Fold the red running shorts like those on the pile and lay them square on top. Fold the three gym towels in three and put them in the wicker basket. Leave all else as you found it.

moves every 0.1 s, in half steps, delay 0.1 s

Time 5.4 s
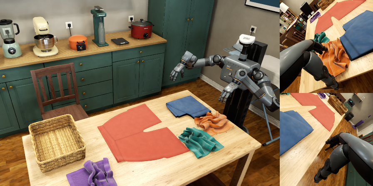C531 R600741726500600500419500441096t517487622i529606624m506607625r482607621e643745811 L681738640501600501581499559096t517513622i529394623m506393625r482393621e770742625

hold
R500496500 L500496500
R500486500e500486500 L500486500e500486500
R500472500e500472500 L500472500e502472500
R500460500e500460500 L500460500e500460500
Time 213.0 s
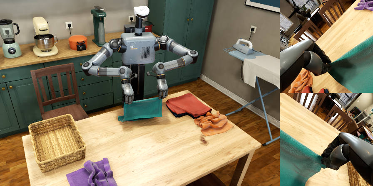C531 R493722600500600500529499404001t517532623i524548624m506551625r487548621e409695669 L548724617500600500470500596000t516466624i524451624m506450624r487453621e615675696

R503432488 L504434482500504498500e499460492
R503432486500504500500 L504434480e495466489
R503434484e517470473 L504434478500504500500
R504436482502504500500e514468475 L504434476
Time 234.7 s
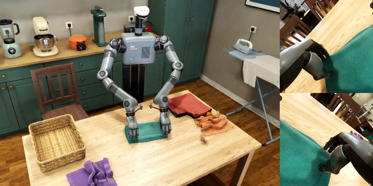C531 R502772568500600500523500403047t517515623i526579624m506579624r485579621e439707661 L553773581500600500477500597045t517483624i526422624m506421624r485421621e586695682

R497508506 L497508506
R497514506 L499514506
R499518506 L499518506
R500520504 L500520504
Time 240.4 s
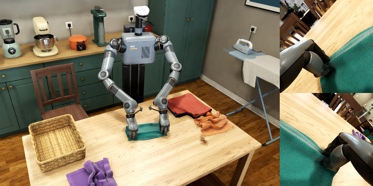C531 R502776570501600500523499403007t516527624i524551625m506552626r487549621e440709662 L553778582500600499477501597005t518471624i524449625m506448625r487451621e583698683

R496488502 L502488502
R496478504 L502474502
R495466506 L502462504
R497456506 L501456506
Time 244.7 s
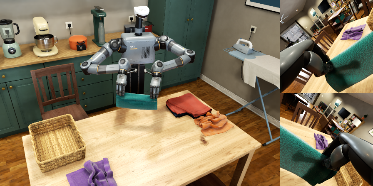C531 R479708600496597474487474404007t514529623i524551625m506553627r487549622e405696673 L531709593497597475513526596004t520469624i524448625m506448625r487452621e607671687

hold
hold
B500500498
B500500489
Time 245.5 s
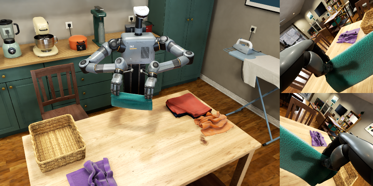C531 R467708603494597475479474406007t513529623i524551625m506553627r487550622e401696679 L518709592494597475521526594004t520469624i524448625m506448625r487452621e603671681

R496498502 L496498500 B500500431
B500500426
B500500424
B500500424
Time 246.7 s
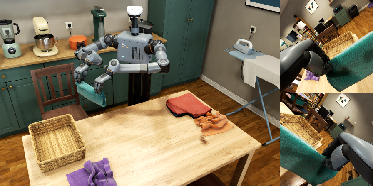C531 R396708641482597481435474429006t510529623i524550625m506553627r487549622e378696742 L435709606483597481566526571004t522469624i524448625m506450625r487452621e551671639

R504498498
hold
hold
hold
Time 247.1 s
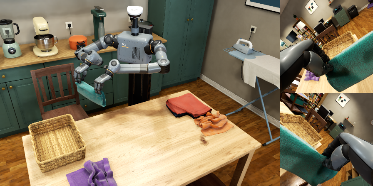C531 R397707641482597481435474429006t510529623i524550625m506553627r487549622e378696743 L435709605483597481566526571004t522469624i524448625m506450625r487452621e551671638

hold
hold
hold
hold
hold
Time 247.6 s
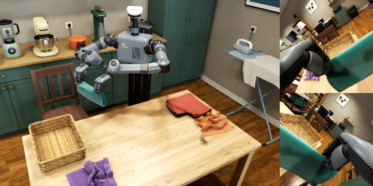C531 R397708641482597481435474429006t510529623i524550625m506553627r487549622e378696742 L435709605483597481566526571004t522469624i524448625m506450625r487452621e551671638

hold
hold
B503500500
B511500500
B522500500
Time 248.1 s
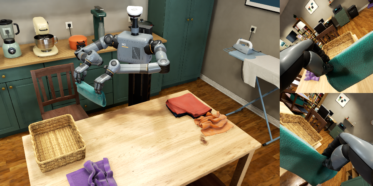C531 R397707641482597481435474429006t510529623i524550625m506553627r487549622e378696742 L435709605483597481566526571004t522469624i524448625m506450625r487452621e551671638

B533500500
L497506492 B542500500
B550500500
B557500500
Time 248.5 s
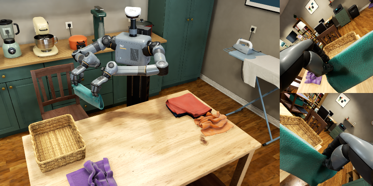C531 R392707629482597481435474429006t510529623i524550625m506553627r487549622e373696730 L431709593483597481566526571004t522469624i524448625m506450625r487452621e546671626

B562500500
B564500500
B565500500
B564500501
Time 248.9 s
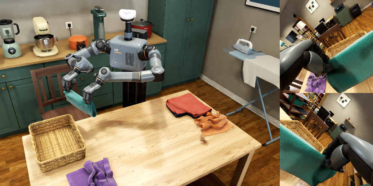C531 R384707608482597481435474429006t510529623i524550625m506553627r487549622e363696706 L422709573483597481566526571004t522469624i524448625m506450625r487452621e537671602

B561500501
B555500500
B549500500
B540500500
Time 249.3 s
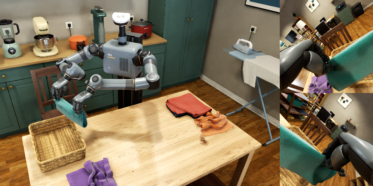C531 R373708580482597481435474429006t510529623i524550625m506553627r487549622e354696682 L411709544483597481566526571004t522469624i524448625m506450625r487452621e527671578

B531500500
B520500500
B510500500
hold
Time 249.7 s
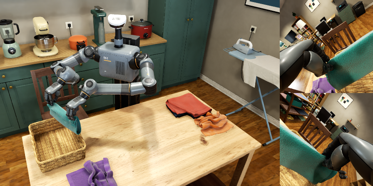C531 R368708566482597482435475429006t510529623i524550625m506553627r487549622e349696669 L406710531483597481566525571004t522469624i524448625m506450625r487452621e522671565

hold
hold
hold
hold
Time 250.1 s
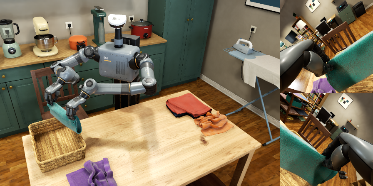C531 R368707567482597481435474429006t510529623i524550625m506553627r487549622e349696668 L406709532483597481566526571004t522469624i524448625m506450625r487452621e522671564

hold
hold
hold
hold
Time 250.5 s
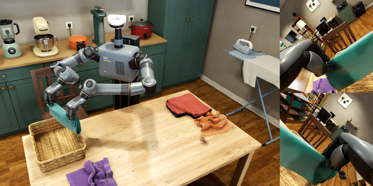C531 R368708566482597481435474429006t510529623i524550625m506553627r487549622e349696668 L406709531483597481565526571004t522469624i524448625m506450625r487452621e522671564

L500500500
hold
hold
hold
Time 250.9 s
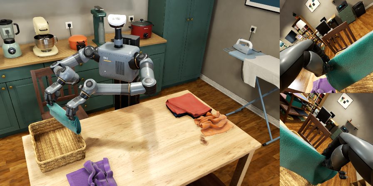C531 R368708566482597481435474429006t510529623i524550625m506553627r487549622e349696668 L406709531483597481565526571004t522469624i524448625m506450625r487452621e522671564

hold
hold
hold
hold
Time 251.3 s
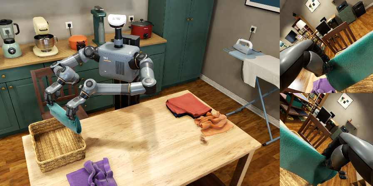C531 R368708566482597481435474429006t510529623i524550625m506553627r487549622e349696668 L406709531483597481565526571004t522469624i524448625m506450625r487452621e522671564

hold
hold
hold
R502502502500502500500 L498500498500502500500
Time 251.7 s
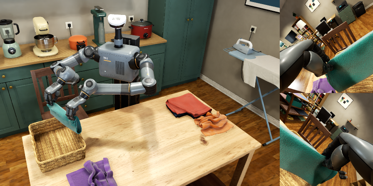C531 R368708566482597481435474429006t510529623i524550625m506553627r487549622e349696668 L406709531483597481565526571004t522469624i524448625m506450625r487452621e522671564

R506504505500506500500 L496504496500506500500
R509506507500510500500 L495506493500510500500
R509508507500514500500 L493508493500514500500
R511510509500518500500 L489512491500518500500
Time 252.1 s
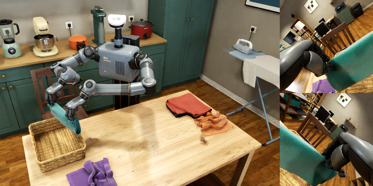C531 R369708567482597482432474431006t510529623i524550625m506553627r487549622e349697667 L405710530482597482568526568003t522469624i524448625m506450625r487452621e522671564

R515514511500520500500 L487514489500520500500
R515514513500520500500 L487514489500520500500
R515514513500520500500 L487512491500520500500
R513512511500518500500 L487512491500518500500
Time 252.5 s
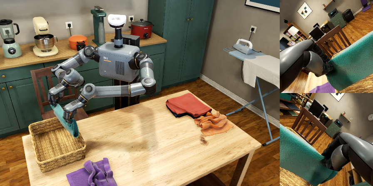C531 R371711570480597485423474441006t509529623i524550625m506553627r487549622e352700663 L403713528480597484577525559003t522469624i524448625m506450625r487452621e521672564

R511510509500516502500 L489508491500516500500
R507508507500512500500 L493506493500512500500
R506506505500508500500 L496504496500508502500
hold
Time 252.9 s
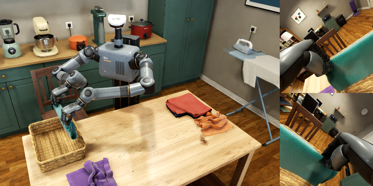C531 R373713572478597487417474451006t508529623i524549625m506553627r487549622e354703660 L400715527478597487583525549003t522469624i524448625m506450625r487452621e519671564

hold
R500498502
hold
hold
hold
